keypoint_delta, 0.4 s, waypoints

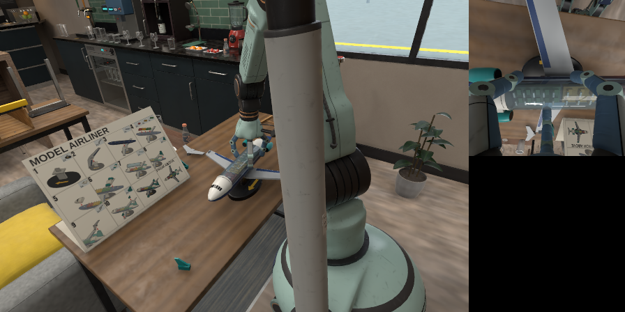R 25 514 787, -1 100 0, -87 -1 -50, 84, tips 0 -50 146, 43 25 146, -43 25 147. Base. Camera 631, -3 54 84, 100 5 0

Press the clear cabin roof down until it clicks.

R494480500497500499505501503t500500500i500500500m500500500 B500500500
